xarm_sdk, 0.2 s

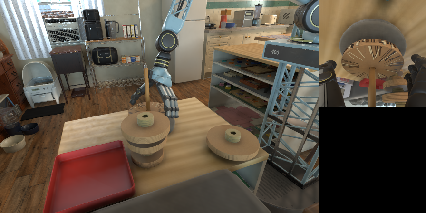R 738 -149 73, 38 21 -90, -47 88 1, 152, tips 0 -110 164, 30 108 167, 0 108 167, -30 108 167. Base. Camera 962 481 431, -34 -82 -46, -91 40 -3
arm.set_servo_cartesian([738.3, -149.5, 73.1, 179.3, 25.9, -152.2])
arm.set_gripper_position(850)
arm.move_thumb(0.0, -109.8, 164.4)
arm.move_index(30.3, 108.2, 166.7)
arm.move_middle(0.0, 108.4, 166.6)
arm.move_ring(-30.3, 107.6, 167.1)
base.move(0.0, 0.0, 0.0)

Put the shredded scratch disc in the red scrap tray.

arm.set_servo_cartesian([747.0, -145.7, 65.0, 179.6, 26.0, -152.2])
arm.move_thumb(0.0, -107.9, 166.2)
arm.move_index(30.3, 105.9, 168.2)
arm.move_middle(0.0, 105.1, 168.9)
arm.move_ring(-30.3, 106.0, 168.4)
